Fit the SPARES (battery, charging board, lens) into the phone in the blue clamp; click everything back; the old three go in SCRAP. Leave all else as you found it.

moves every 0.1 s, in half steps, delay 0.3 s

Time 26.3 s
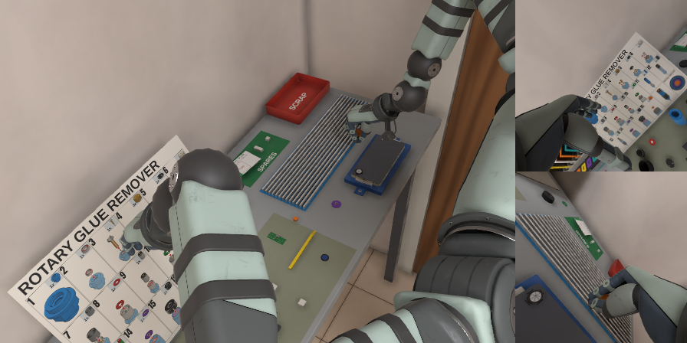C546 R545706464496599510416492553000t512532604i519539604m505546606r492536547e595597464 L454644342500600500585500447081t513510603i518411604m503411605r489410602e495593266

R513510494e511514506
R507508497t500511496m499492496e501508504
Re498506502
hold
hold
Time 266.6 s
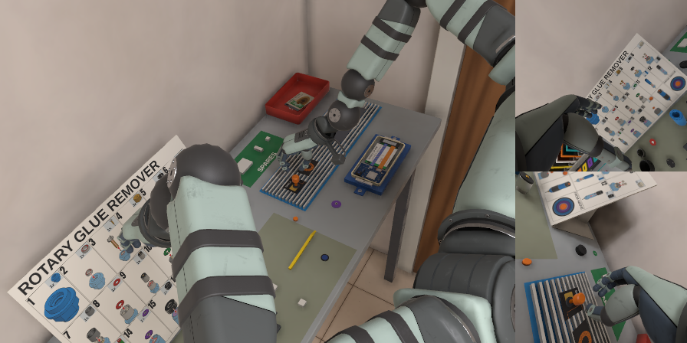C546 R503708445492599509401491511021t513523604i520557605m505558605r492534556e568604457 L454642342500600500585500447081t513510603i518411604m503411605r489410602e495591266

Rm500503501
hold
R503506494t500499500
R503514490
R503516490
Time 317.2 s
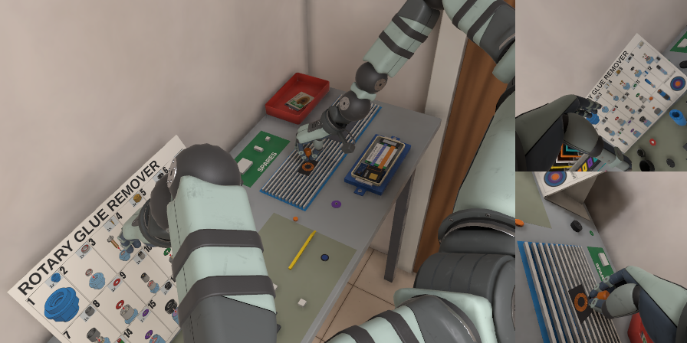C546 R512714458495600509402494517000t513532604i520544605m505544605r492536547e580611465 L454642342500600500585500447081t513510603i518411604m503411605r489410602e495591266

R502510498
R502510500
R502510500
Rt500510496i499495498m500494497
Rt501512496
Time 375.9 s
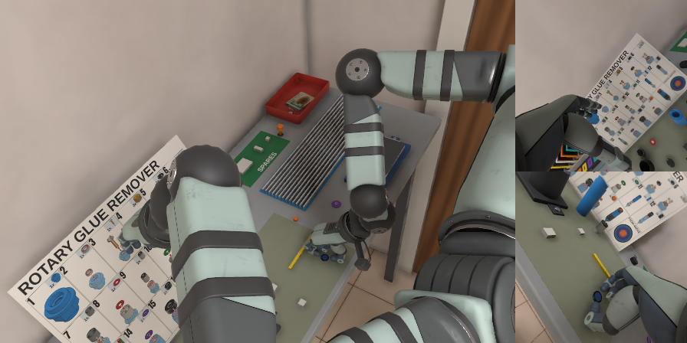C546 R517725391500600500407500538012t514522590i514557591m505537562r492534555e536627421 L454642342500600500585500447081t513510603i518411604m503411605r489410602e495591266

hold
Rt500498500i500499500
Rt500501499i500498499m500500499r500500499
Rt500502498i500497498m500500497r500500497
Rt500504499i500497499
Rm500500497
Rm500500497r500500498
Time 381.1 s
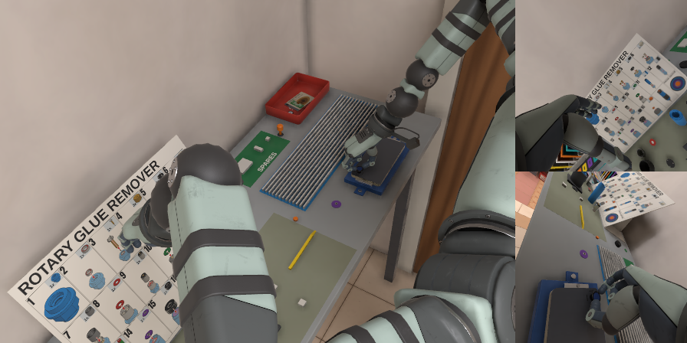C546 R542717448500600500402500478006t515525590i516551591m505537555r492535549e609614470 L454642342500600500585500447081t513510603i518411604m503411605r489410602e495591266

R500506498
R500506498
R502506498
R504508499
R504512499
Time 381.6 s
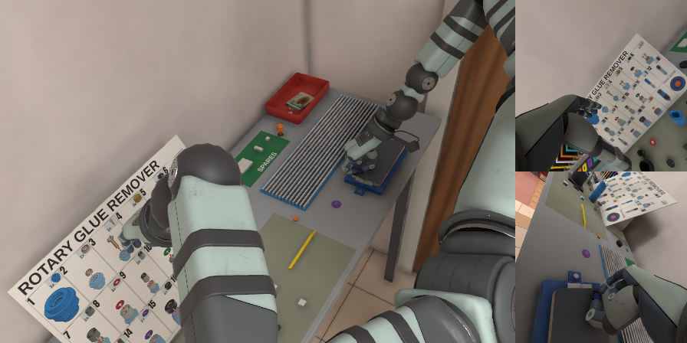C546 R542719447500600500402500478006t515525590i516551591m505537555r492535549e607615470 L454642342500600500585500447081t513510603i518411604m503411605r489410602e495591266

R504514499
hold
hold
hold
R504506499t500502500i500498500
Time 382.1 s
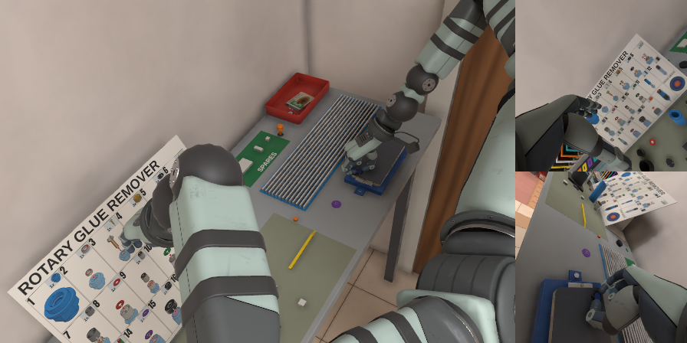C546 R542719447499600500402499478006t514525589i515551591m505537555r492535549e607616470 L454642342500600500585500447081t513510603i518411604m503411605r489410602e495591267

R504500499t500500501i500499500
R504498499t500499500i500501500
R502494498
R502486498t500498500i500502500
R503480496t500497500i500504500m500500503r500499502
R502486498i499504501m500500505r500499504
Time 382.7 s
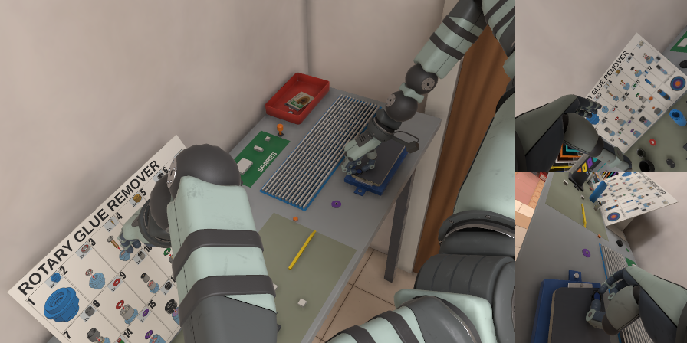C546 R542719447500600500403500478006t514525590i515551591m505537555r492535549e607615470 L454643342500600500585500447081t513510603i518411604m503411605r489410602e495591267

Rt500499501m500500505r500499505
Rm500500504r500500504
Rm500500503r500500503
R502496498i500501500
R502484498
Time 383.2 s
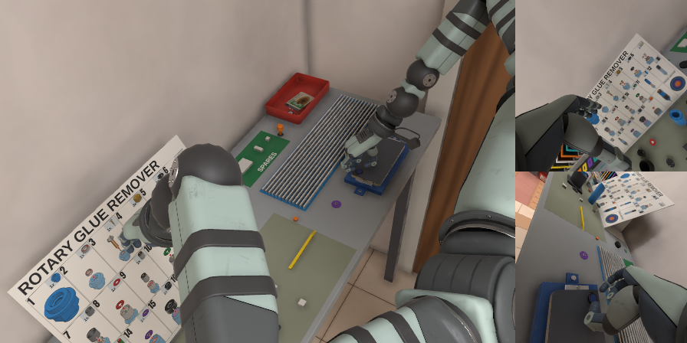C546 R542716447500600500402500478011t514522590i515555591m505536558r492534551e608614470 L454642342500600500585500447081t513510603i518411604m503411605r489410602e495591266

R502472498
R502464498e525484497
R502462498
R500476498
R502492498
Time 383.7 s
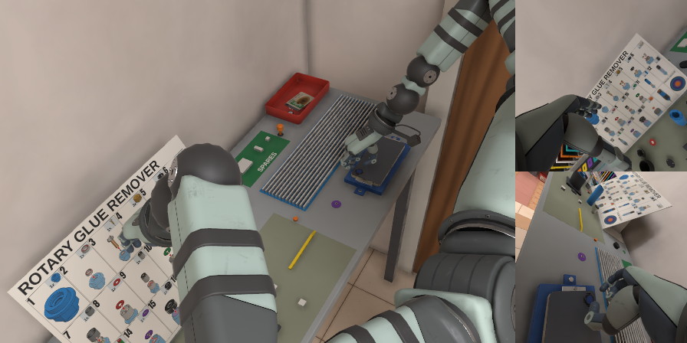C546 R542713447500600500402500478012t514522591i515557592m505536562r492534555e610612469 L454642342500600500585500447081t513510603i518411604m503411605r489410602e495591266

hold
hold
R500488500500504500500t500498500i500501500
R500474500500508502500t499495500i499505500
R501460506500510502500t499491500i499508500
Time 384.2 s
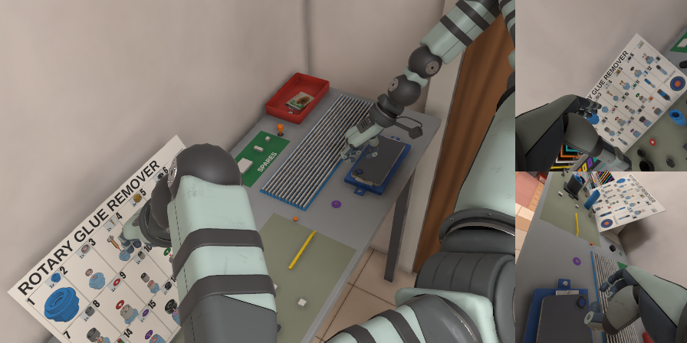C546 R542708447500600500402500478012t514522591i515557592m505536562r492534555e614610469 L454642342500600500585500447081t513510603i518411604m503411605r489410602e495591266

R500448512500510500500t498490501i499510500
R495438523500508500500t499489503i499511503
R491436535500508500500t499490506i499511507
R491446537500510500500
R491460533500510500500t500495503i500504503
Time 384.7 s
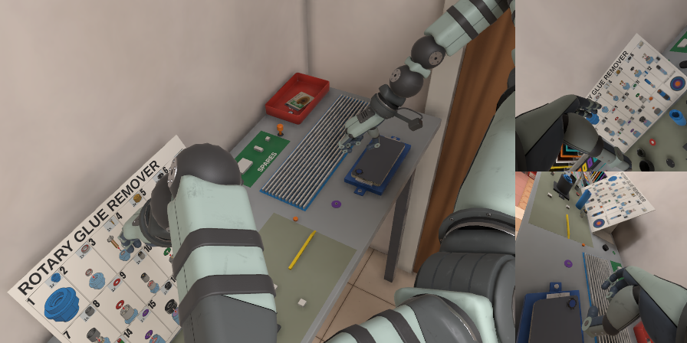C546 R542700449499600500401499484023t513514591i514564592m505536562r492534555e619607467 L454642342500600500585500447081t513510603i518411604m503411605r489410602e495591266

R494472527500508500500t500497502
R495482520500508500500
R498490512
R499494506
hold
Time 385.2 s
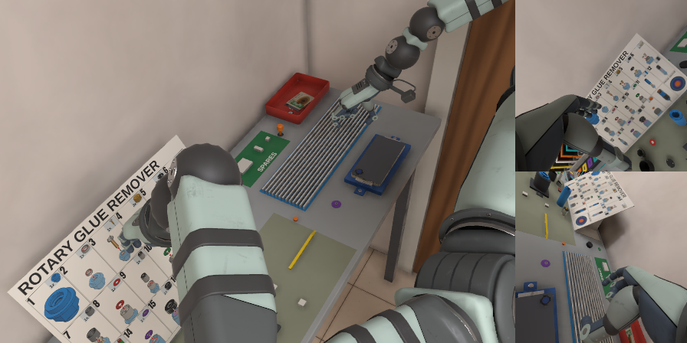C546 R539688458499600500400499493040t512503597i513575598m505536562r492534555e623602465 L454642342500600500585500447081t513510603i518411604m503411605r489410602e495591266

R502498498
hold
R502498498
hold
hold
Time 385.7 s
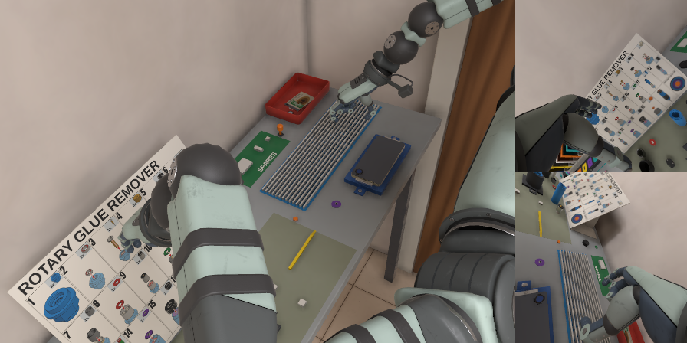C546 R539686460500600500400500495041t513503598i513575598m505536562r492534555e623601465 L454642342500600500585500447081t513510603i518411604m503411605r489410602e495591266

hold
hold
hold
hold
hold
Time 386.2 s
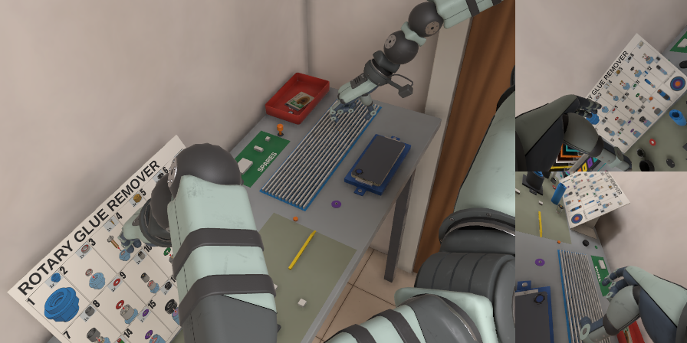C546 R539686460499600500400499495041t513503598i513575598m505536562r492534555e623601465 L454642342500600500585500447081t513510603i518411604m503411605r489410602e495591266

done
